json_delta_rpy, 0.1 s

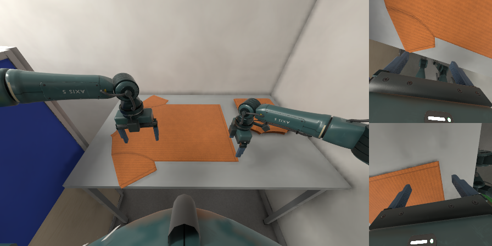R 514 -235 92, 1 0 -100, -100 1 -1, 102. L 453 161 207, 0 0 -100, 10 -99 0, 103. Base. Head 0 42. Camera 113 0 590, 74 0 -67, 0 -100 0

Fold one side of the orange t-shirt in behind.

{"right": {"position": {"x": 0.1, "y": 0.0, "z": -2.0}, "grip": 0.89}, "left": {"position": {"x": -1.3, "y": 2.8, "z": -5.8}, "rotation": {"roll": 0.0, "pitch": 0.0, "yaw": 2.8}, "grip": 0.90}}
